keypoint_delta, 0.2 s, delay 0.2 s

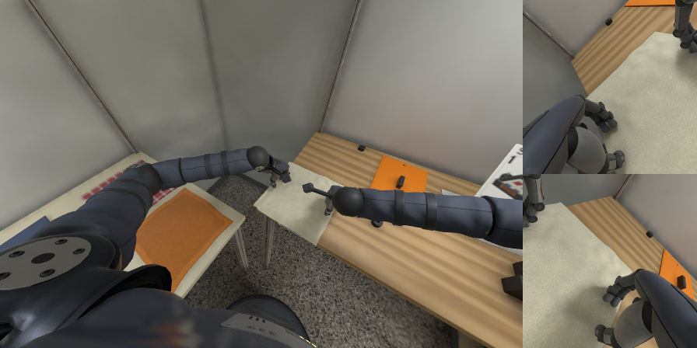R 243 553 327, 0 100 0, 43 0 90, 34, tips 15 22 124, 24 71 125, 6 71 125, -10 40 66, -21 40 59. L 71 552 444, 0 100 0, -69 0 -72, 34, tips 15 -22 124, 24 -72 125, 6 -72 125, -10 -40 66, -21 -39 60. Base. Head 20 49. Camera 573, 0 75 66, 100 0 0

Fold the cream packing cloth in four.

R499507499500500500500500500t500500499i500500500m500500500r500500500l500500500 L501507500t500500500r500500500l500500500 B500500500
